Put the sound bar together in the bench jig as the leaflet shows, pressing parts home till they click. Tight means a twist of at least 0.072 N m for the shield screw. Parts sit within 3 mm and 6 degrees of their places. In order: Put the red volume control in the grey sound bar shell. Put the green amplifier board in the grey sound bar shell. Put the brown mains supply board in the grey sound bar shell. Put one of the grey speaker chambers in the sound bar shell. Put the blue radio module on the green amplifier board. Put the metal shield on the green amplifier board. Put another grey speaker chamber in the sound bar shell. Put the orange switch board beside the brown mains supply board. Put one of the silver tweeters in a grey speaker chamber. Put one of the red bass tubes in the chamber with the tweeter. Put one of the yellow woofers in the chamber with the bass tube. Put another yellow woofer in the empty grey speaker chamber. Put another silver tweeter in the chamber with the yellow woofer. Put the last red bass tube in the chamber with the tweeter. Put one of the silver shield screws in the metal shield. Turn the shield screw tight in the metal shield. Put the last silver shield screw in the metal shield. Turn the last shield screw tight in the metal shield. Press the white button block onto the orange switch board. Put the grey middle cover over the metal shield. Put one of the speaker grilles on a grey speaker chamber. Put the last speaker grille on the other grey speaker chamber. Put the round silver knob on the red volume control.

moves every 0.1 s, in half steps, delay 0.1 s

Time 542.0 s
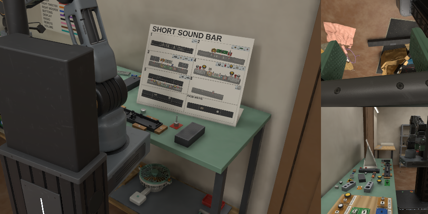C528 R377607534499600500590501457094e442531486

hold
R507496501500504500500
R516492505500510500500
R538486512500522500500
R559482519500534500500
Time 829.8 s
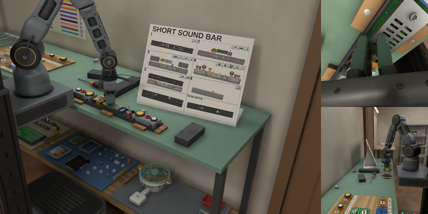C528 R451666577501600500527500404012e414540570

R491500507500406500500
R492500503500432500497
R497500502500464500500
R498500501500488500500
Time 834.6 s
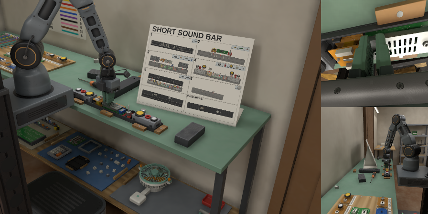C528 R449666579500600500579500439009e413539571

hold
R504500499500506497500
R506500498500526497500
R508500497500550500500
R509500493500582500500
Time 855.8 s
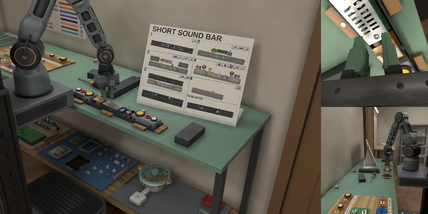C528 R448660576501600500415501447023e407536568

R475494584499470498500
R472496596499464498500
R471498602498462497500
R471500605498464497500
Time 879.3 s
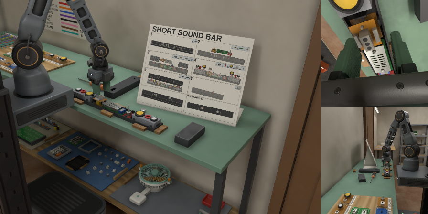C528 R440657587500600500570500571050e401534572

R531500562500564500500
R533502564500566500500
R533504564500566500500
R531504565500566500500
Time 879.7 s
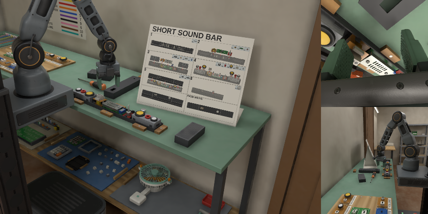C528 R447657600500600500594500533071e405536578

R531506565500566500500
R533506564502566499500
R531508562502564499500
R528510557500560500500
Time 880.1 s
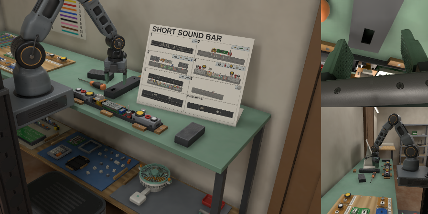C528 R453658612500600499600500491071e410541586

R524512550500550500500
R517510535502536499500
R511508520502522499500
R505504509500512500500
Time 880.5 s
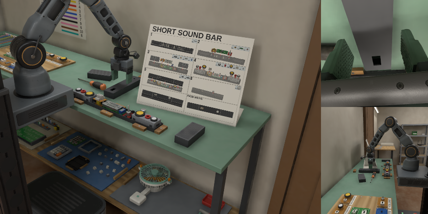C528 R458660624500600500586500450071e414546592

R502502503500504500500
R500500500
hold
R500500500
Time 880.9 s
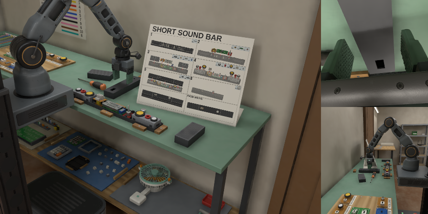C528 R459661625500600500584500445071e415547592

R501506502
R502512506
R503520508
R503528508
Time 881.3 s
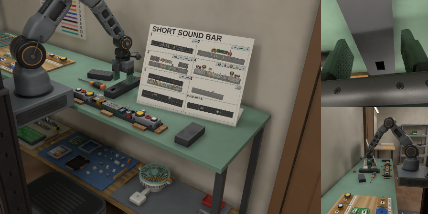C528 R459661626500600500584500445071e415547593

R502532506
R502530506
R500524503
R500514500
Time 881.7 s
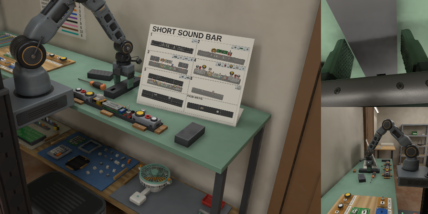C528 R460668627500600500584500446071e418551596

R500506500
hold
hold
R500500500
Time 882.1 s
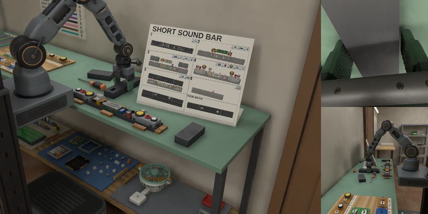C528 R460670627500600500584500446071e419552597

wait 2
R500500500500500500460
R500500500500500500460
R500500500500500500460
hold
R500500500500500500460
R500500500500500500490
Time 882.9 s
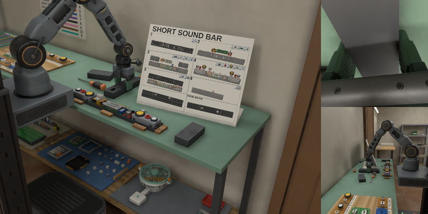C528 R460670628500600500584500446060e419552597

R499496498500502500490
R496490495500504500490
R492476486500512500500
R483462475500524500500
R476448460500538500500
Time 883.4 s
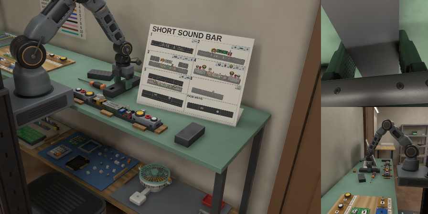C528 R459669627500600500583500444059e418550595

R468440444500552500500
R463440430500562500500
R463446422498564501500
R470456414500564503500
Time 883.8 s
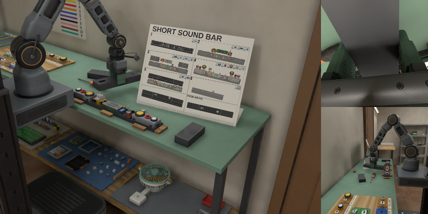C528 R453656615501600501555500417059e408540585

R475468407500566503500
R481480402498566501500
R488490397497566500500
R492500394497566500500
